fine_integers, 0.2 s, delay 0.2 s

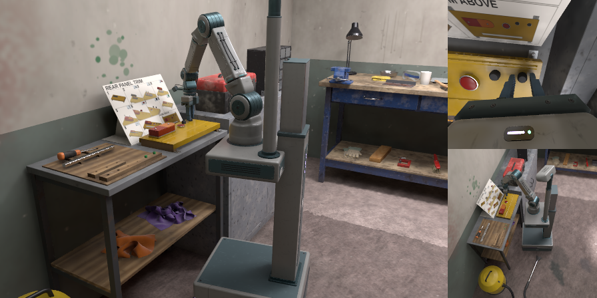R 427 -249 910, 0 0 -100, -3 -100 0, 31. Base. Camera -361 1606 1433, 29 -90 -33, -95 -31 0
42652,-24914,90950,-31374,492,-20,3058,0,0,0

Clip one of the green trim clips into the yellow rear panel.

42535,-24536,93626,-31348,499,22,3058,-3,0,-2
